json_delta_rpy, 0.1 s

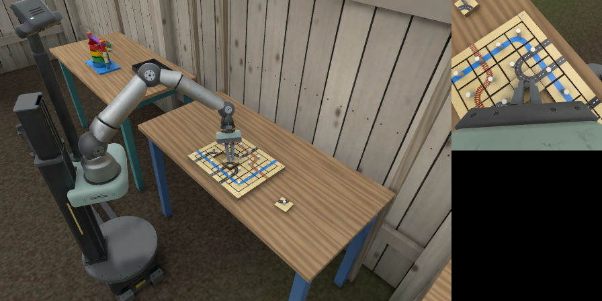R 620 -102 836, -5 -49 -87, -99 11 0, 10. Base. Camera 295 -1167 1809, 21 74 -64, 96 -28 0

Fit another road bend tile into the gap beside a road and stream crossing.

{"arm": {"position": {"x": 0.1, "y": 0.5, "z": -4.1}, "grip": 0.00}}
